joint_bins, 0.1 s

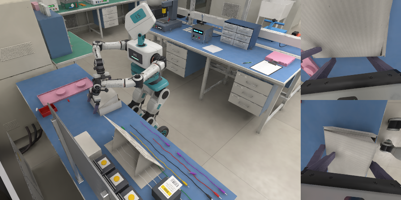R joints 101 17 -97 85 98 -72 -18, 515 14 904, 14 22 -97, -99 9 -12, 127. L joints 84 15 -83 50 90 -69 26, 666 62 849, 22 -32 -92, 16 94 -29, 124. Torso joints 291. Base. Camera 1107 1333 1909, -51 -60 -62, -76 65 0

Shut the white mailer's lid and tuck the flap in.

127 128 128 127 129 128 127 252 128 128 128 128 128 128 128 247 128 128 128 128
